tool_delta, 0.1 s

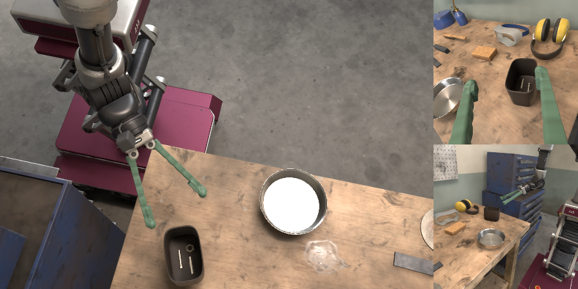R -76 772 195, 48 50 -72, -85 6 -52, 96. Camera 932, 0 92 39, 100 0 0

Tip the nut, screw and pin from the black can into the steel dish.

R499502504493498503500
